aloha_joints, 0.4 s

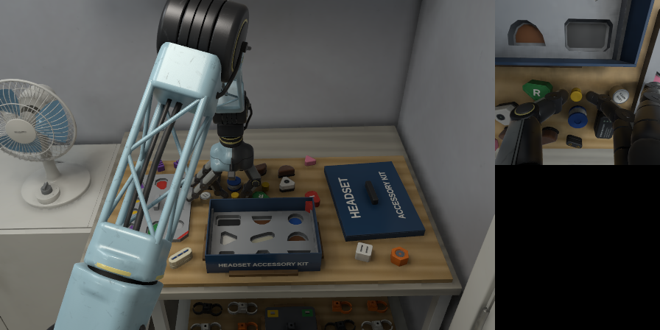R joints 38 46 16 97 -18 40 -88, 691 -308 41, 0 1 -100, 25 97 1, 30, tips 0 -28 176, 30 119 162, 0 25 178, -30 119 162. Torso joints 536. Base. Camera -302 -151 943, 77 -15 -63, -22 -98 -3
[0.661, 0.798, 0.284, 1.691, -0.306, 0.696, -1.535, 0.20, 0.000, -0.028, 0.176, 0.030, 0.119, 0.162, 0.000, 0.025, 0.178, -0.030, 0.119, 0.162, 0.536, 0.000, 0.000, 0.000]

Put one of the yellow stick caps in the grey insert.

[0.662, 0.797, 0.284, 1.692, -0.306, 0.694, -1.536, 0.12, 0.000, -0.021, 0.176, 0.030, 0.123, 0.158, 0.000, 0.019, 0.179, -0.030, 0.123, 0.158, 0.536, 0.000, 0.000, 0.000]
